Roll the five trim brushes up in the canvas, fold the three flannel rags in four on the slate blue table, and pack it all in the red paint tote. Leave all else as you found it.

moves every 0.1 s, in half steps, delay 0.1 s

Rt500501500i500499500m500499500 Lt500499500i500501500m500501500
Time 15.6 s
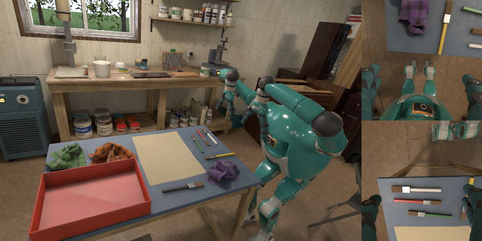C528 R584628535500600500543500410126t500425646i512574647m488574647e590588607 L607617471499600500456500590126t500575645i512426647m488426647e640573406

R498502499500504500500t500503501i500498501m500498501 L497502500t500497501i500502501m500502501
R497504500500508500500t500507503i500495502m500495502 L494508501t500493503i500505502m500505502
R494508501500516500500t500502501i500499501m500499501 L490514503t500498501i500502501m500502501
R493512499500522500500t500511503i500492502m500492502 L486518504500502500500t500489503i500509502m500509502
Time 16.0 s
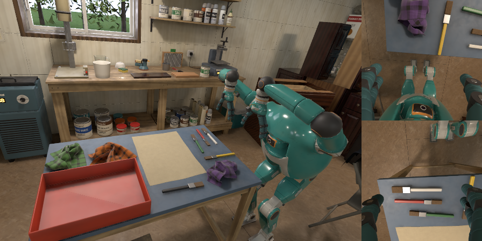C528 R583629535500600500537500407123t500430648i512571648m488571648e590589607 L606618471500600500456500590124t500570647i512429648m488429648e639573406

R491516498500524500500t500500498i500499499m500499499 L485520506t500500498i500501499m500501499
R491516498500524500500t500499497i500499498m500499498 L485520506t500500497i500501498m500501498
R493514499500526500500t500498497i500501498m500501498 L483520505t500502497i500500498m500500498
R493514499500526500500t500502499i500498499m500498499 L483522505500502500500t500498499i500502499m500502499
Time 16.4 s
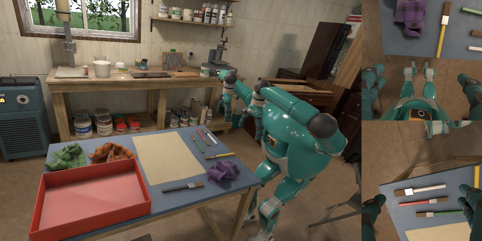C528 R582632535500600500522500402119t500432646i512568647m488568647e590589607 L603622472500600500457500590119t500568646i512433647m488433647e637575407

R490514500500526500500t500504500i500496500m500496500 L485522506t500496500i500504500m500504500
R490514500500526500500t500504500i500496500m500496500 L485522506t500495500i500505500m500505500
R491514498500526500500t500503500i500496500m500496500 L483520505i500504500m500504500
R493514499500526500500t500503500i500496500m500496500 L483520505500502500500t500497500i500504500m500504500
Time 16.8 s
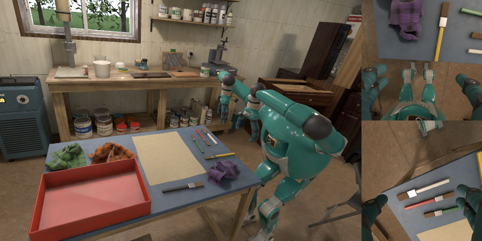C528 R579635534500600500500500400109t500436646i512563647m488563647e590590607 L599627473500600500457500591108t500563646i512438647m488438647e634578409

R491514498500524500500i500496500m500496500 L483520505t500498500i500504500m500504500
R491516498500524500500t500503500i500496500m500496500 L482522506t500497500i500504500m500504500
R491516498500526500500t500508500i500496500m500496500 L483522505t500496500i500504500m500504500
R492514501499526502500t500504500i500496500m500496500 L485520506500502500500i500505500m500505500
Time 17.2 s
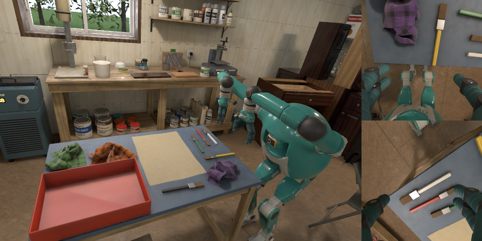C528 R578638534500600500484500401102t500440646i512559647m488559647e589591607 L596631474500600500458500591101t500560646i512442647m488442647e632580410

R492514501499526502500t500508500i500496500m500496500 L485520506t500492500i500505500m500505500
R493514499500524500500t500501500i500495500m500495500 L485520506t500497500i500505500m500505500
R491514498500524500500t500507500 L483522505t500492500i500505500m500505500
R491514498500526500500t500506500i500495500m500495500 L483522505502502501500t500498500i500505500m500505500
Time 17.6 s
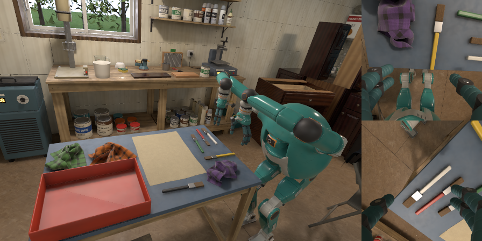C528 R576642534500600500463500407089t500447646i512553647m488553647e589591607 L592636475500600500459500591088t500553646i512448647m488448647e629584412

R491514498500526500500t500508500i500496500m500496500 L483520505t500492500i500505500m500505500
R491514498500526500500t500506500i500495500m500495500 L485520506500502500500t500498500i500505500m500505500
R490514500500526500500t500501500i500499500m500499500 L485522506t500492500i500505500m500505500
R492514501500524500500t500504500i500493500m500493500 L483522505t500498500i500505500m500505500
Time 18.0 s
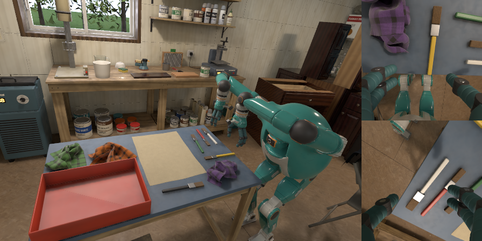C528 R574645534500600500445500416077t500454646i512549647m488549647e588592607 L588641476500600500461500592076t500547646i512454647m488454647e627587413

R493516499500524500500t500498500i500496500m500496500 L483520505t500492500i500505500m500505500
R493516499500526500500t500506500i500495500m500495500 L483520505500502500500t500499500i500505500m500505500
R491514498500526500500t500508500i500495500m500495500 L485520506t500493500i500505500m500505500
R491514498500526500500t500509500i500495500m500495500 L485522506t500496500i500505500m500505500
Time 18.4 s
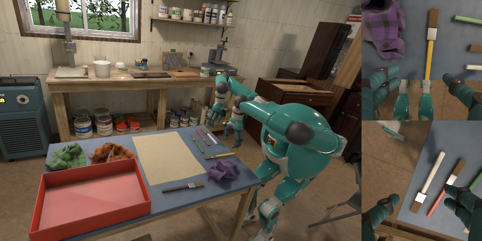C528 R572648534500600500432500427070t500457646i512544647m488544647e588593606 L585644477500600500461500592067t500543646i512459647m488459647e625589415

R491514498500526500500t500504500i500490500m500490500e500496500 L483520505t500495500i500505500m500505500
R491514498500524500500t500505500i500494500m500494500 L483520505500502500500t500495500i500505500m500505500
R491514498502524501500t500505500i500495500m500495500 L485520506t500495500i500505500m500505500
R492514501502526501500t500505500i500495500m500495500 L485522506t500495500i500505500m500505500
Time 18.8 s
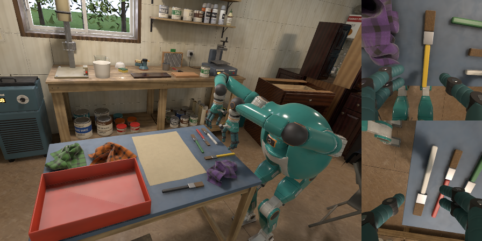C528 R571651533500600500419500441054t500464646i512536647m488536647e587592606 L582649478500600500462500593055t500536646i512465647m488465647e623591417

R492514501499526502500t500506500i500495500m500495500 L483522505t500495500i500505500m500505500e494506511
R491514498499526502500t500505500i500494500m500494500 L483520505500502500500t500495500i500505500m500505500
R493512499500522500500t500504500i500494500m500494500 L486516504t500494500i500505500m500505500
R494510501500516500500t500504499i500497499m500497499 L489514504t500494499i500504499m500504499
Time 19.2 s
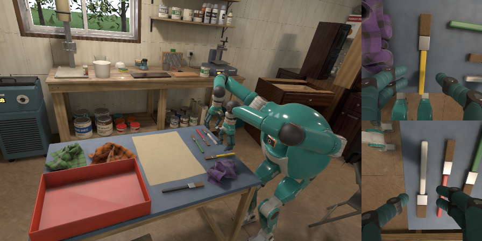C528 R569654533500600500409500459040t500471646i512529647m488529647e586593605 L578654480500600500463500593041t500530646i512471647m488471647e621594420

R497506500500510500500t500512497i500492498m500492498 L493510502t500486496i500511498m500511498
Rt500501500i500498500m500498500 Lt500495498i500504499m500504499
Lt500503501i500499501m500499501
Li500496501m500496501
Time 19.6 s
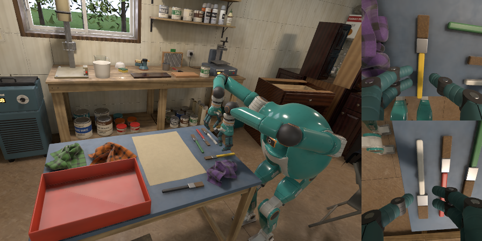C528 R568655533500600500407500463031t500477645i512525646m488525646e586593605 L577655480500600500463500593026t500521643i512478646m488478646e621595421

hold
R498512499 L500510500
R498528499t500499500 L500526500
R497546500 L502546501
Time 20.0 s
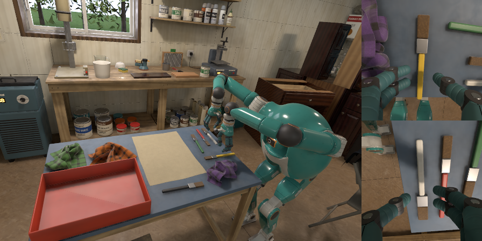C528 R568657533500600500407500463035t500474646i512526647m488526647e586594605 L577656480500600500463500593035t500527645i512474646m488474646e621595420

R496560502 L502562501
R497556500 L502558501
R500540500 L500540500
R500524500 L499522502
